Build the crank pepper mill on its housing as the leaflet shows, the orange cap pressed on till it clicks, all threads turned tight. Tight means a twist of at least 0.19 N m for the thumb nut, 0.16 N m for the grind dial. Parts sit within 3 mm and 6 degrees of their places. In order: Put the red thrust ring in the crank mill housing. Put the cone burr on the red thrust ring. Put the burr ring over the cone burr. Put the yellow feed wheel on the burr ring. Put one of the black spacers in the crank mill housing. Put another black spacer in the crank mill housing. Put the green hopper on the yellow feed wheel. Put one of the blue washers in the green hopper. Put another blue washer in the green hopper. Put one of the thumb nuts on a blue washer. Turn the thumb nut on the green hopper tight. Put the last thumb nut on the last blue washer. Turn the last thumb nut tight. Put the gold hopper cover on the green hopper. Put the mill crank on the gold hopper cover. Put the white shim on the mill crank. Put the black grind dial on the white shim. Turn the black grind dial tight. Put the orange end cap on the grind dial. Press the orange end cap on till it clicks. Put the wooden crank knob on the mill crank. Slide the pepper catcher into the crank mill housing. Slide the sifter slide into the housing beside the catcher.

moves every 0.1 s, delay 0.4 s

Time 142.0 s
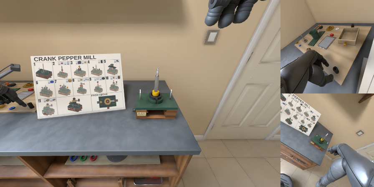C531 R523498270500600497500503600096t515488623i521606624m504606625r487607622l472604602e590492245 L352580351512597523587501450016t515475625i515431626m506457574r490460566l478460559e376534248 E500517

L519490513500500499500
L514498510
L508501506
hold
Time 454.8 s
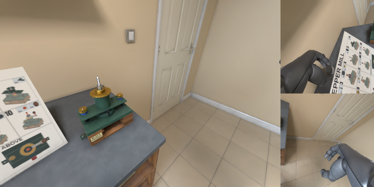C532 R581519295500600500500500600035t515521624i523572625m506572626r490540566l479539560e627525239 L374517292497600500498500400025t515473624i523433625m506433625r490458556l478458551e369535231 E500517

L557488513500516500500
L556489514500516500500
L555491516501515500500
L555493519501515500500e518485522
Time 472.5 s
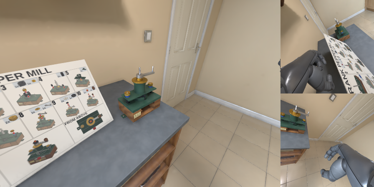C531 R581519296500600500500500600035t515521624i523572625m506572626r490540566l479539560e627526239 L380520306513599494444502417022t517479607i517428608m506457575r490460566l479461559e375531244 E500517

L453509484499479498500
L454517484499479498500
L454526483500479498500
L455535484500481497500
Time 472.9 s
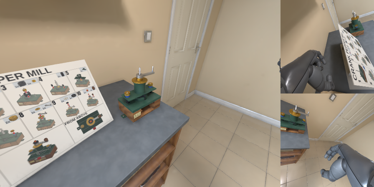C531 R581519296500600500500500600035t515521624i523572625m506572626r490540566l479539560e627526239 L363521301518598495467501406022t517479607i517428608m506457575r490460566l479461559e374530240 E500517

L458540485500482497500
L461544486500482498500
L462545486501483498500
L462545486501483498500
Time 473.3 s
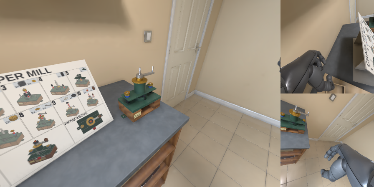C531 R581519296500600500500500600035t515521624i523572625m506572626r490540566l479539560e627526239 L345529295523597500495501400022t517479607i517428608m506457575r490460566l479461559e371534234 E500517

L463544487501483498500
L463545487501483498500
L463545487501483498500
L462546486501482497500
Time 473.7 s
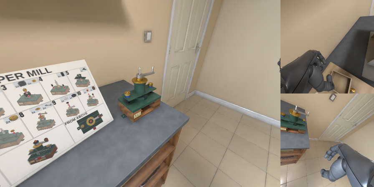C531 R581519296500600500500500600035t515521624i523572625m506572626r490540566l479539560e627526239 L327549289526596507522501402022t517479607i517428608m506457575r490460566l479461559e365550224 E500517

L462545486501483498500
L463544486501483498500
L465542487501484498500
L474537491501487499500
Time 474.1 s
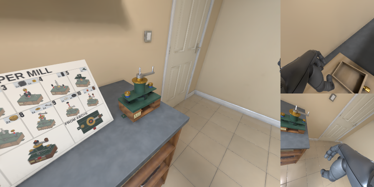C531 R581519296500600500500500600035t515521624i523572625m506572626r490540566l479539560e627526239 L313565285527595513542501409022t517479607i517428608m506457575r490460566l479461559e364557219 E500517

L485528494501492500500
L494515497
L499505499500499500500
hold
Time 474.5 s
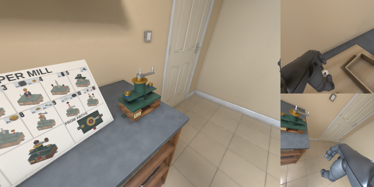C531 R581519296500600500500500600035t515521624i523572625m506572626r490540566l479539560e627526239 L299583281527594520561500421022t517479607i517428608m506457575r490460566l479461559e364561215 E500517

hold
hold
hold
hold
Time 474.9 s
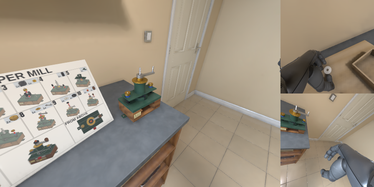C531 R582519296500600500500500600035t515521624i523572625m506572626r490540566l479539560e627526239 L296589280526594522565500424022t517479607i517428608m506457575r490460566l479461559e364562214 E500517

L502498500
hold
L501498500
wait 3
L499503501
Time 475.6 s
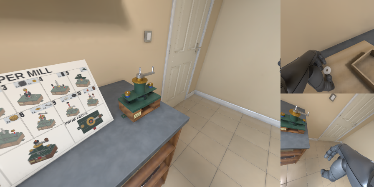C531 R581519296500600500500500600035t515521624i523572625m506572626r490540566l479539560e627526239 L296589280526594522565500424022t517479607i517428608m506457575r490460566l479461559e364562213 E500517

L496508502
L496509501
L498507500
hold
hold
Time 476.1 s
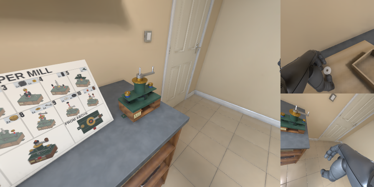C531 R581519296500600500500500600035t515521624i523572625m506572626r490540566l479539560e627526239 L296590280526594522565500424022t517479607i517428608m506457575r490460566l479461559e364562214 E500517

Lt499500500
L501499500
hold
hold
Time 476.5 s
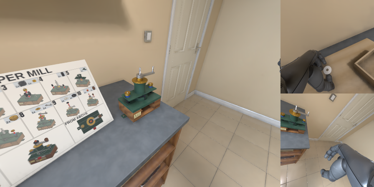C531 R581519296500600500500500600035t515521624i523572625m506572626r490540566l479539560e627526239 L295593281526594522565500424022t517479606i517428608m506457575r490460566l479461559e364562215 E500517

L501500500t500499500
L501501500
L501499500
Lt499499500
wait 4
Lt500499500i500501500
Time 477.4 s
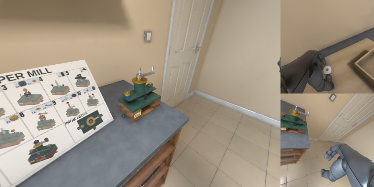C531 R581519296500600500500500600035t515521624i523572625m506572626r490540566l479539560e627526239 L295593281526594522565500424021t517479606i517428607m506457575r490460566l479461559e363562215 E500517

Lt501495500i501505500
hold
Li501505500
Li500505500
Lt500498500i500505500
Lt500498500i500505500
Lt500496500i501505500
Lt499500500i500501500
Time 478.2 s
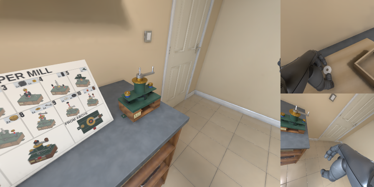C531 R581519296500600500500500600035t515521624i523572625m506572626r490540566l479539560e627526239 L295593281526594522565500424016t517475606i518433608m506457575r490460566l479461559e363562215 E500517

Lt500497499i501503499m500500498r500500498l500500499
L501499500i501503498m500500497r500500497l501500497
L501494500t500495498i501505498m500500497
L502488500m500500497r500500497
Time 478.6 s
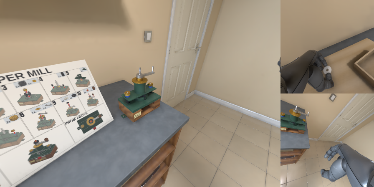C531 R581519296500600500500500600035t515521624i523572625m506572626r490540566l479539560e627526239 L295593281526594522565500424012t518474607i518437608m506457575r490460566l479461559e363562215 E500517

L510479504500501500500t500498498i500504498m500500497r500500497l500500498
L520472508i500504498m500500497l500500498
L532466512500501500500m500500497r499499498l500499498
L540465514500501500500t499499499m500499498
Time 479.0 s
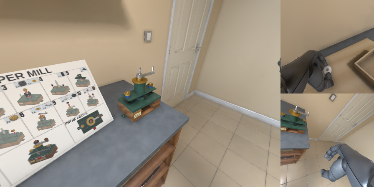C531 R581519296500600500500500600035t515521624i523572625m506572626r490540566l479539560e627526239 L295593281526594522565500424011t518473607i518436608m506457572r490460564l479461557e364561215 E500517

L546465516500502500500
L547466518t499498499i501505498
L547466518500502500500r500499499
L546466518500502499500t500497499i501506498m500500499l500500499
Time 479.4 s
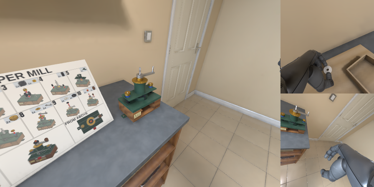C531 R582519296500600500500500600035t515521624i523572625m506572626r490540566l479539560e627526239 L301583284526594522564500423011t518472607i517436608m506457568r490459561l479461555e364563213 E500517

L547466518500502499500t500497498m500500498r500499498l500499499
L547466519500502499500l500499498
L547465518500502500500r500500498
L547465518500502500500
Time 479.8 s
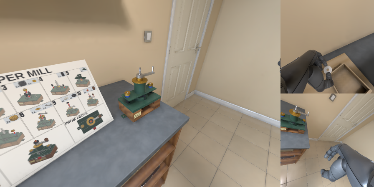C531 R581519296500600500500500600035t515521624i523572625m506572626r490540566l479539560e627526239 L319570290526594521563500422012t518473607i518436608m506456567r490459560l479460554e364564209 E500517

L546465517500502500500
L546466518500502500500
L546466518500502500500
L547465518500502499500i501505497m500500499e505478525
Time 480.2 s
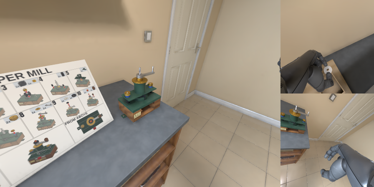C531 R581519296500600500500500600035t515521624i523572625m506572626r490540566l479539560e627526239 L339555298527594520560500420011t518472607i518436609m506456565r490458558l478459552e363560215 E500517

L547465517500502499500e506476525
L546465517500502500500t499499499e508474524
L546467517500502500500i501504498m500500502r500500501l501501501
L547466517500502500500r500500502l501501502
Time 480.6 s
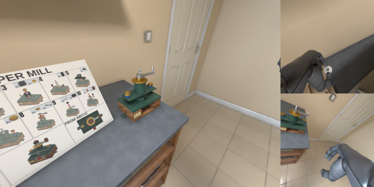C531 R581519296500600500500500600035t515521624i523572625m506572626r490540566l479539560e627526239 L355544305527594520559500419011t518472607i518436609m506456565r490458558l478459552e364555222 E500517

L547467517501502500500m500500503
L548468518501502500500
L549473518500502500500e519471526
L551478519500502500500e520474524
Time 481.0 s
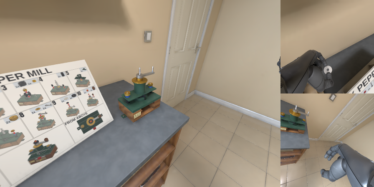C531 R581519296500600500500500600035t515521624i523572625m506572626r490540566l479539560e627526239 L373531312528594519557500418012t518473607i518436608m506456565r490458558l478459552e367545232 E500517

L553486519500502500500e519480522
L554494520501502500500e519484523
L555501521500502499500e519487523
L554505521500502499500
